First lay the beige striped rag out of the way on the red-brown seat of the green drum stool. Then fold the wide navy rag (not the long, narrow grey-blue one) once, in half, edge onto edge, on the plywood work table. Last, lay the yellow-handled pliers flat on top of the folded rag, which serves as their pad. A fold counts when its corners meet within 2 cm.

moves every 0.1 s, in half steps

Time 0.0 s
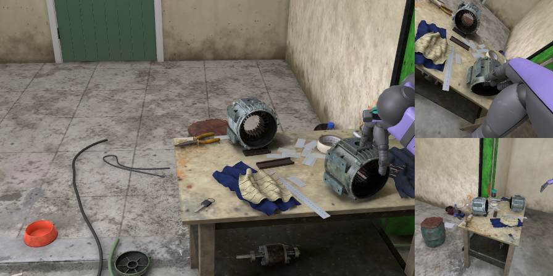C528 R591638492499600500494500600093t515490622i521603619m504605623r487605619l472601598e618612403

hold
B502500501
B506500504
B511500508
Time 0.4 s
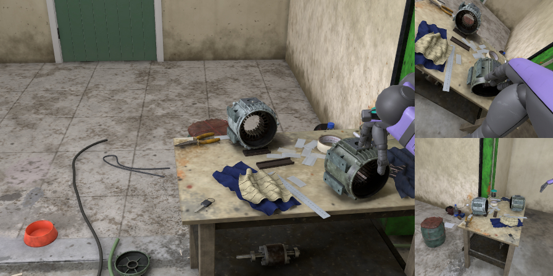C528 R591639492499600500494500600093t515490622i521603619m504605623r487605619l472601598e618612404

B517500513
B524500517
B530499521
B535498524
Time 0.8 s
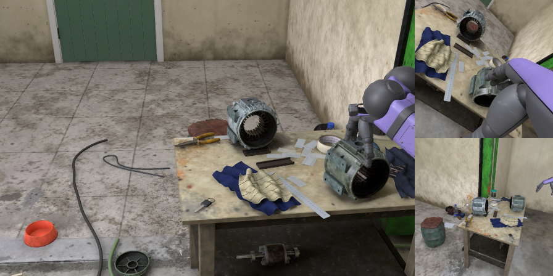C528 R585639499499600500489499599093t515490622i521603619m504605623r487605619l472601598e616612412

B540498528
B545497532
B550495535
B555494538
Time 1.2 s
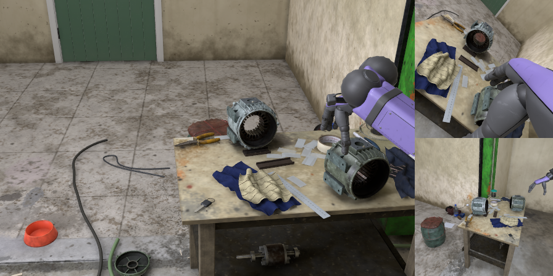C528 R573639515499600500479499598093t515490622i521603619m504605623r487605619l472601598e613612429

B559492540
B563489543
B566486545
B568484547
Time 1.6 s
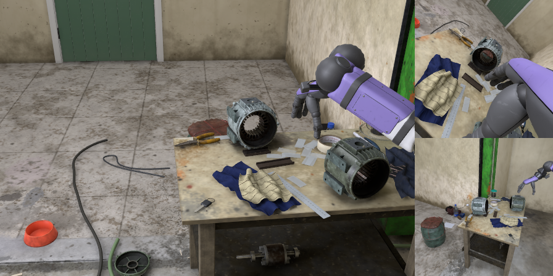C528 R558639534499600500466499594093t515490622i521603619m504605623r487605619l472601598e609612453

B569481548
B570478549
B570475549
B570472549
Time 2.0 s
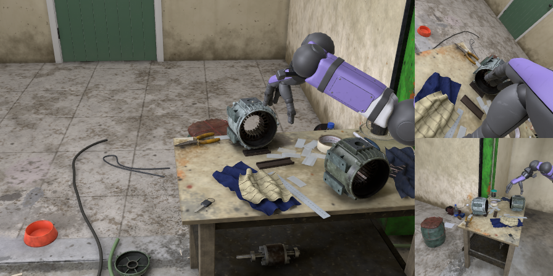C528 R543638554499600500453499588093t515490622i521603619m504605623r487605619l472601598e605612481

B568470549
B566468549
B564466549
B561465547
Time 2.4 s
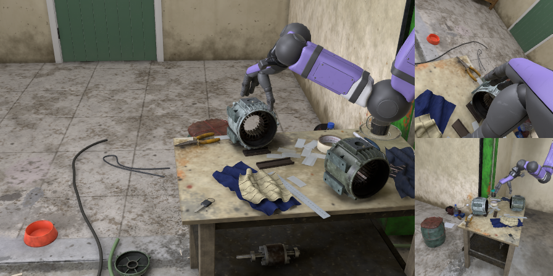C528 R532639569499600500442499582093t515490622i521603619m504605623r487605619l472601598e602612508

B557464545
B553464543
B549465542
B544466539
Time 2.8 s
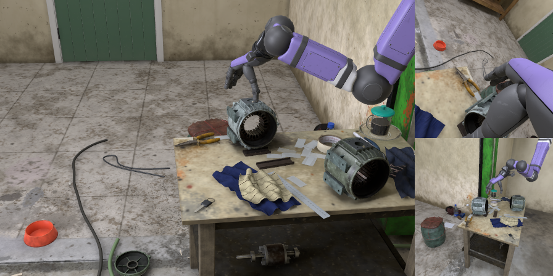C528 R520638585499600500431499572093t515490622i521603619m504605623r487605619l472601598e599612532

B540467536
B535469533
B531471529
B526475526
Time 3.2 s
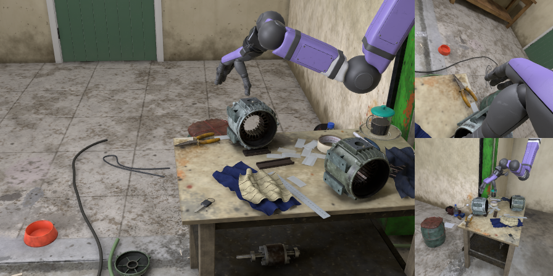C528 R515639594499600500424500565093t515490622i521603619m504605623r487605619l472601598e597612550

B522478522
B517482518
B513486514
B509490510
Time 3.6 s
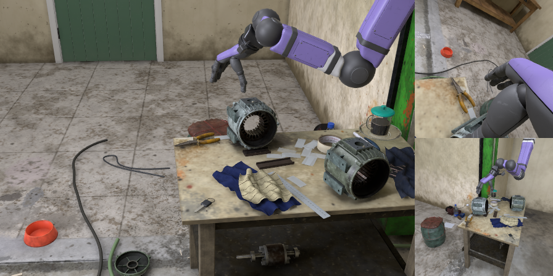C528 R512638598499600500421500562093t515490622i521603619m504605623r487605619l472601598e596612559

B505494506
hold
hold
hold
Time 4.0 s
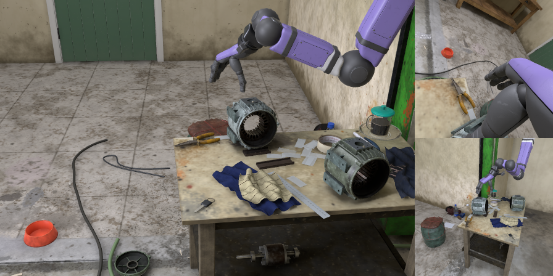C528 R512638599499600500421500561093t515490622i521603619m504605623r487605619l472601598e596612561

hold
R510514484502492500500t500502500i500498501m500498500r500498500l500498501
R520528464504484497500t500511500i500490503m500489500r500489500l500492504
R536548445503478495500t500512500i500489503m500488500r500488500
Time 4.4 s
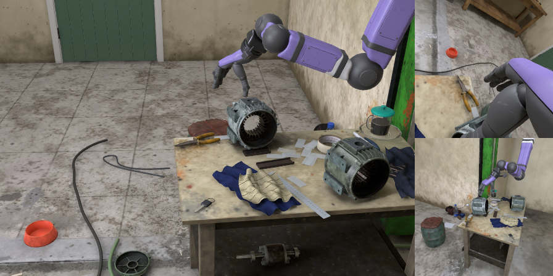C528 R515643594501600502416500555086t515497622i521597621m504599623r488598620l472597601e602614560

R538554435506472497500t500511500i500489503m500488500r500489500
R545562428506468497500t500511500i500490502m500489500r500490500l501494502
R548564423504466497500i500497501m500498500r500495500l501495502
R546564423502466498500t500500499i500497500m500498500r500499500l500502499
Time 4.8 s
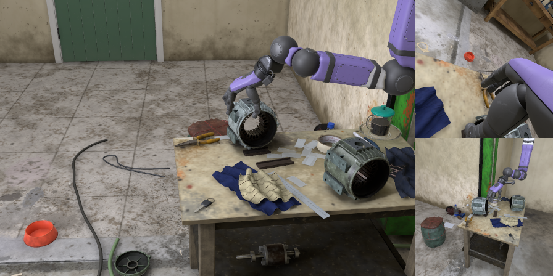C528 R524656579503600506406501534065t515509622i521588623m504589623r488588620l472590604e625617558

R548564423502464498500t500500499i500498500m500497500r500498500l500498501
R548564425500464500500t500501500i500497500l500499500
R548564425496464501500t500502500l500495502
R549564429494464501500t500502501l500499500
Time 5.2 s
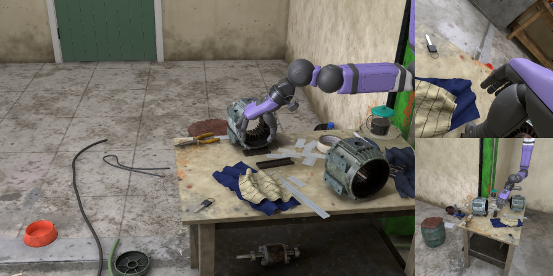C528 R534669564502600507400502508061t515509622i521585623m504585623r488586620l472588604e643616559

R547562431492464501500t500509499i500494500m500496499l500497501
R546560436490464502500t500501500i500501500m500500499l500501500
R543554440490466502500i500502500m500501500l500499501
R533542454492474501500i500503500
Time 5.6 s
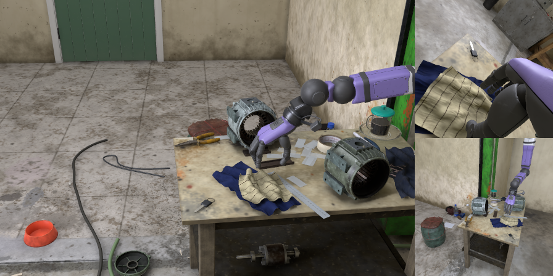C528 R544681551500600502401501483059t515511622i521585623m504585623r488586620l472588605e651614557

R521530470494482501500
R510516486
R503506495
hold
hold
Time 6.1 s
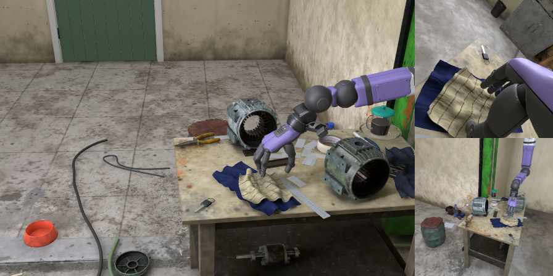C528 R546684548500600500402500478060t515510622i521585623m504585623r488586620l472587605e653614556

R500522500t500504500i500496500m500496500r500497500l500496501
R502544500m500495500r500496500
R502552500t500504500i500496500l500496501
R502548500t500503500i500499500m500499500r500497500
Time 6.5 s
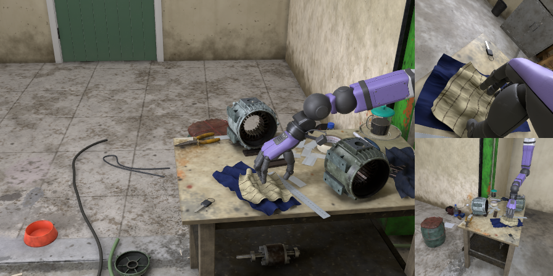C528 R546690548500600500402500478053t515514622i521582623m504581623r488583620l472583606e651614557

R500542500t501512498i500494500m500497499
R500534500t500499500i500499500m500499500
R500520500t500506499i500495500m500496500
Rt499495501i500502500m500501501
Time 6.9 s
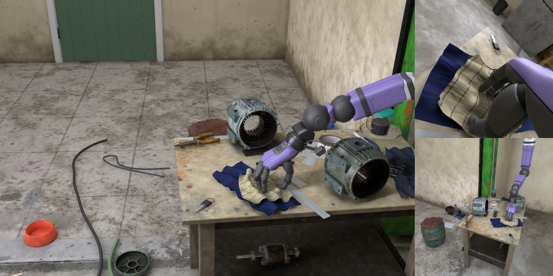C528 R546699548500600500402500478045t515519621i521578623m504579623r488581620l472582606e649615557

Rm500501500
hold
Rt500502500i500496500m500495500r500496500l500499500
Rt500504500i500496500m500495500r500495500l500498500
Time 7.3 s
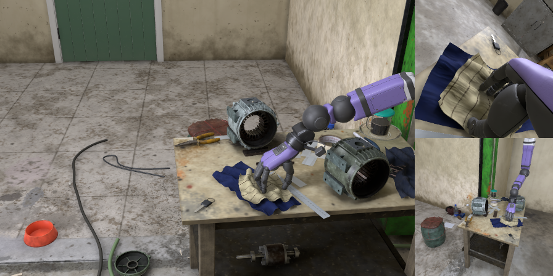C528 R546699548500600500402500478047t515516622i521579623m504579623r488580620l472582606e649615557

Rt500504500i500496500m500495500r500495500l500499500
Ri500493500m500495500r500494500l500495501
Rt500503500m500495500r500494500l500488501
Rt500503500i500493500m500495500r500494500l501487501
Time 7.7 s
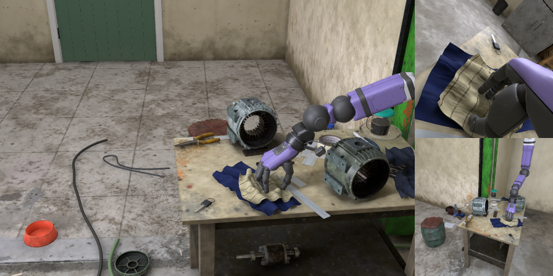C528 R546699548500600500402500478037t515520622i521572623m504572623r488574620l472578607e649615557

Rt500504500i500493500m500495500r500494500l501490501
Rt500504500i500493500m500495500r500494500l500494500
Rt500505500i500493499m500495500r500493500l500495500
Rt500505500i500494499m500495500r500493500l500492500
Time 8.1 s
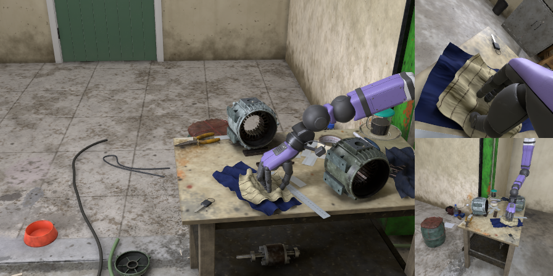C528 R546699548500600500402500478024t515525622i521563623m504565623r488565620l472564608e649615557

Rt500505500m500495500r500493499l500495500
Rt500505500m500495500r500493499l500494500
Rt500506500i500496499m500495500r500494500l500494499
Rt500506500i500495499m500495500
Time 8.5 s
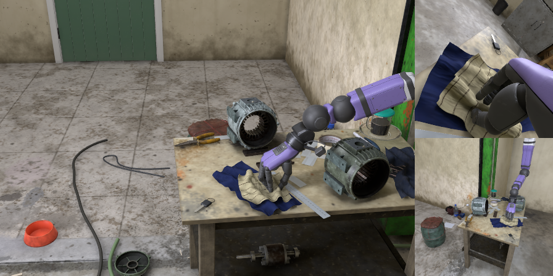C528 R546699548500600500402500478013t515531622i521558622m504559623r488556619l472556607e649615557

Rt500506500m500495500r500495500l500495499
Rt500506500i500497499m500495500r500494500l500496499
Rt500506500i500496499m500495500r500494500
Rt500506500m500495500
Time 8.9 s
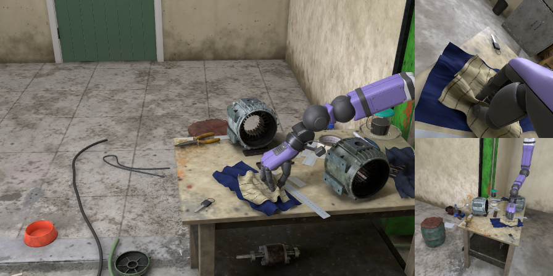C528 R546699548500600500402500478000t515538622i521553621m504553623r488550620l472550606e649615557

Rt500506500m500495500
Rt500507499i500496498m500495499
Rt500509499
Rt502516493i499494498m500494497
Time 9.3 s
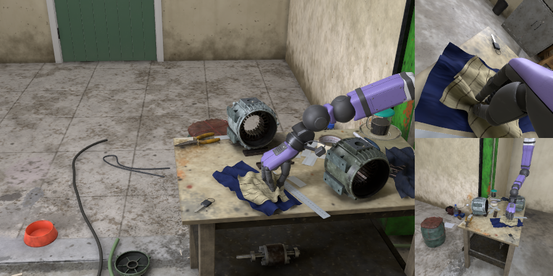C528 R546699548500600500402500478000t515539624i522552620m504551624r488548620l472550606e649615557

Rt504527486i498488496m501491495
Rt506535478i498483492m502487493
Ri499483492
hold
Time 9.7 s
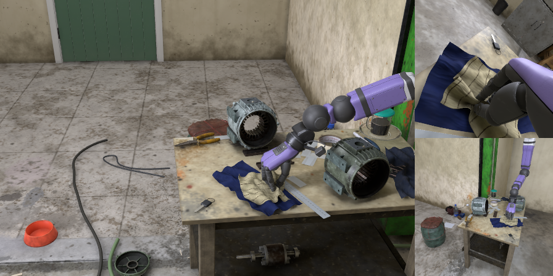C528 R546699548500600500402500478000t514541623i521552620m502549623r488548620l472550606e649615557

Rm503490495
hold
hold
R500486500
R500470500
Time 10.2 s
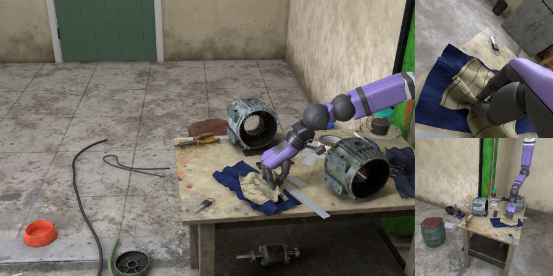C528 R546697548500600500402500478000t515541623i521552620m502549623r488548620l472550606e649615557

R500462500
R500460500
R498464500
R500470500
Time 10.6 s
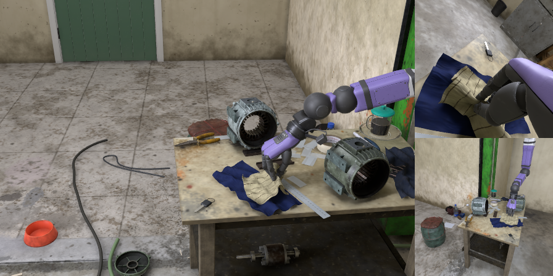C528 R546689548500600500402500478000t515541623i521552620m502549623r488548620l472550606e652614557

R500484500
hold
R500500500
hold
R500498500
R500480500
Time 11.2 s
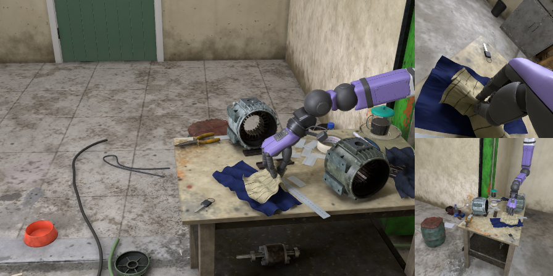C528 R546687548500600500402500478000t515541623i521552620m502549623r488548620l472550606e652614556

R500456502
R504434512500502498500
R510420527500506498500
R523432555499512496500
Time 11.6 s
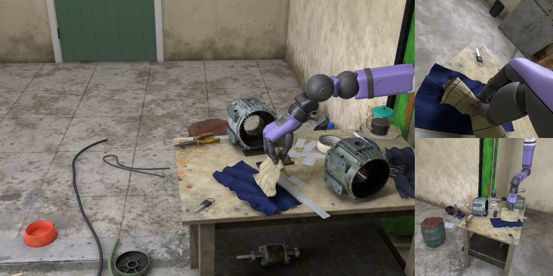C528 R546677549500600500402500479000t515541623i521552620m502549623r488548620l472550606e655613554

R540456581501518494500
R549474591503520493500
R553482589505520495500
R558486582507520495500
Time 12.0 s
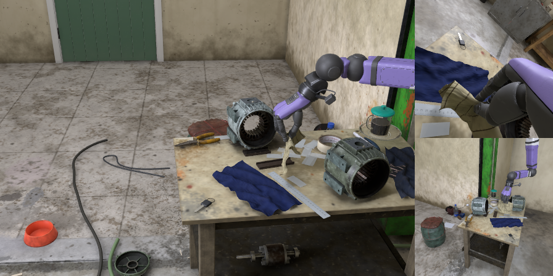C528 R555668566504600501400504492000t515541623i521552620m502549623r488548620l472550606e654611539

R561488577507518493500
R567490572507518493500
R566490568507520495500
R566492556507518493500
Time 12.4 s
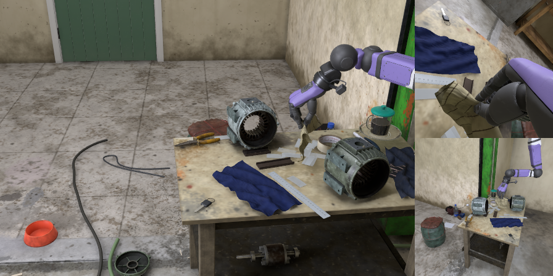C528 R571665584508599506401508508000t515541623i521552620m502549623r488548620l472550606e643610525

R554494544505514493500
R536496533503510495500
R517498517
hold
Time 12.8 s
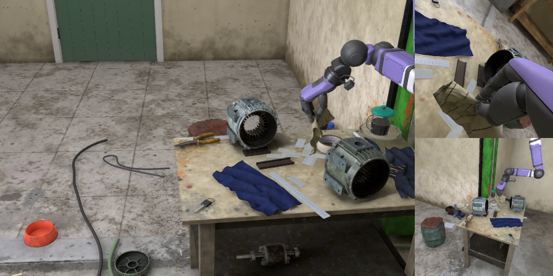C528 R579664591512599508402510516000t515541623i521552620m502549623r488548620l472550606e634610522

hold
hold
B502498500
B505494500
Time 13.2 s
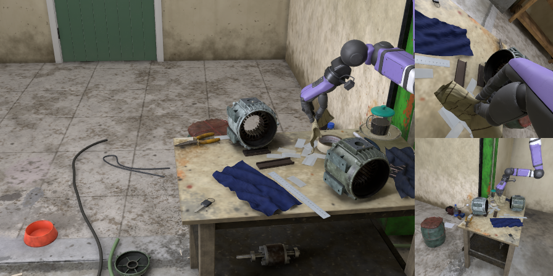C528 R579664591512599508402511516000t515541623i521552620m502549623r488548620l472550606e634610523

B509489500
B514484500
B519478500
B523473500
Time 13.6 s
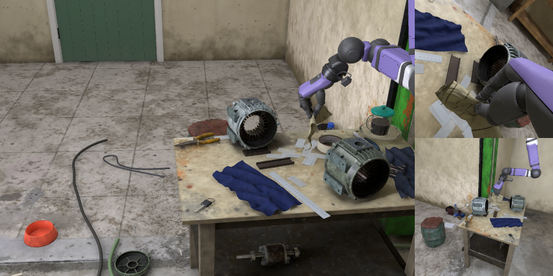C528 R579664600512599508402511516000t515541623i521552620m502549623r488548620l472550606e634610531

B527469500
B531465500
B534461500
B537457500
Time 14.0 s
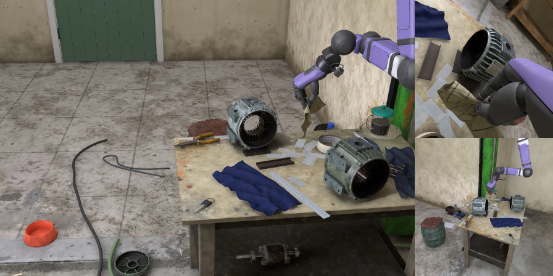C528 R577664619512599508402511516000t515541623i521552620m502549623r488548620l472550606e632610551

B539454500
B542451500
B545449500
B546447500
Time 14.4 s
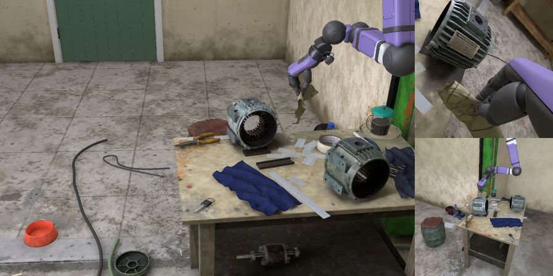C528 R576664646512599508402511516000t515541623i521552620m502549623r488548620l472550606e631610578

B547445500
B548445499
B549444499
B548444500
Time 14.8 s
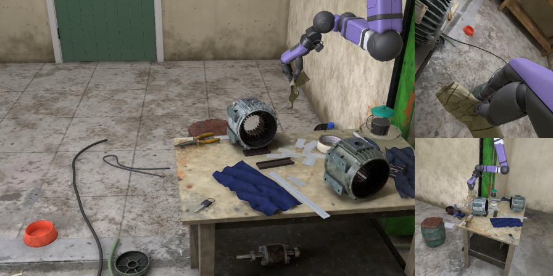C528 R574664678512599508402511516000t515541623i521552620m502549623r488548620l472550606e629610609

B548444500
B548445500
B547446500
B545448500
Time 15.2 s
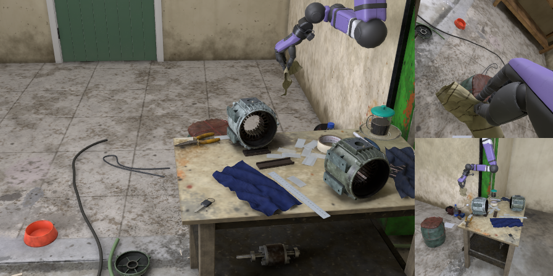C528 R573664709512599508402511516000t515541623i521552620m502549623r488548620l472550606e628610640

B543451500
B540454500
B537457500
B534460500
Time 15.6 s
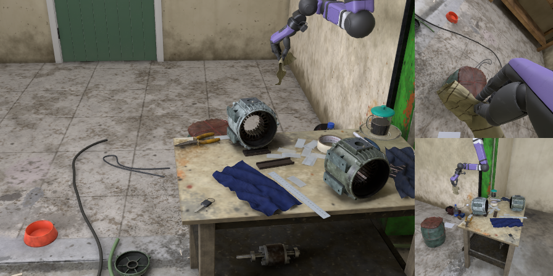C528 R572664733512599508402511516000t515541623i521552620m502549623r488548620l472550606e626610667

R500500498 B531464500
B528468500
B524473500
B520478500
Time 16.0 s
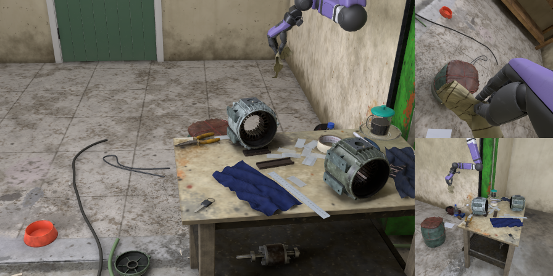C528 R571664754512599508402511516000t515541623i521552620m502549623r488548620l472550606e625610685

B515482500
B510487500
B507493500
hold
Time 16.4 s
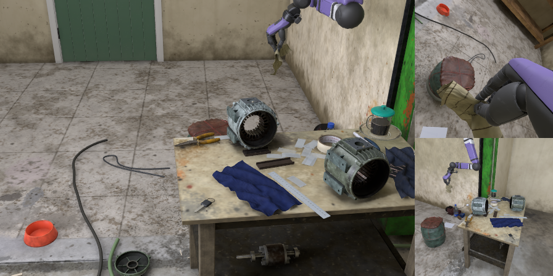C528 R570664762512599508402511516000t515541623i521552620m502549623r488548620l472550606e625610693

hold
hold
hold
hold
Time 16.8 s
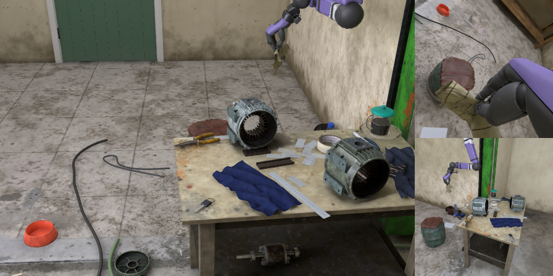C528 R570664761512599508402511516000t515541623i521552620m502549623r488548620l472550606e625610693

hold
hold
hold
R500504500
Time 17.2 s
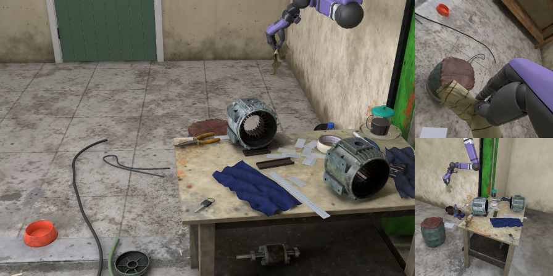C528 R570664762512599508402511516000t515541623i521552620m502549623r488548620l472550606e625610693

R500512500e500512500
R500522500e498526500
R500532500e498536502
R500542500e502540498
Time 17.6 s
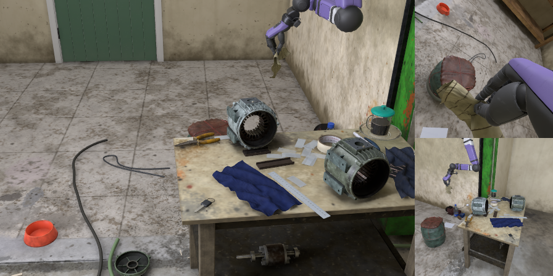C528 R570669762512599508402511516000t515541623i521552620m502549623r488548620l472550606e625614693

R500552500e505540495
R500554498e505538493
R500546498e503540495
R500542500e500542500
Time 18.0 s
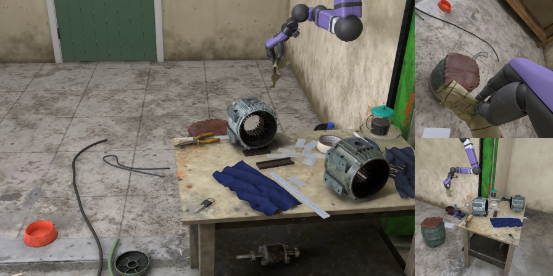C528 R570679761512599508402511516000t515541623i521552620m502549623r488548620l472550606e626623692

R500540502e500542500
R500540500e500542500
R500540500e500542500
R500540500e500542502
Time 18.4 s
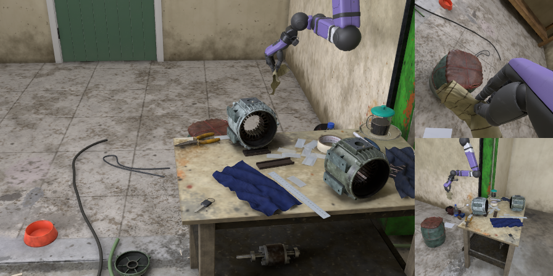C528 R570688762512599508402511516000t515541623i521552620m502549623r488548620l472550606e626632692

R500542500e500542500
R500544500e500542500
R500540500e500542500
R498538500e502542502
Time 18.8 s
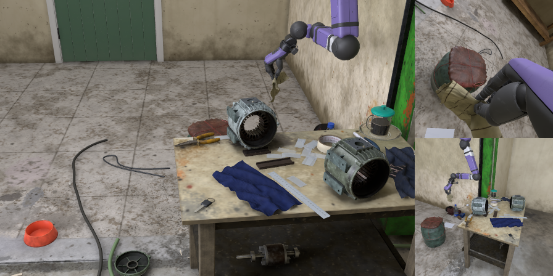C528 R570697762512599508402511516000t515541623i521552620m502549623r488548620l472550606e625641692

R498540500e502542502
R500544500e502542500
R500542500e500542500
R500542500e500542500
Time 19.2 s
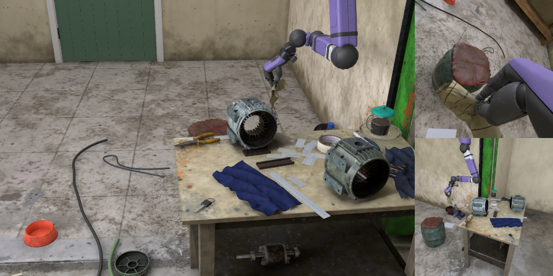C528 R570706762512599508402511516000t515541623i521552620m502549623r488548620l472550606e626650692

R500540500e500542500
R500540500e500542500
R500536500e498542502
R500528500e495544507
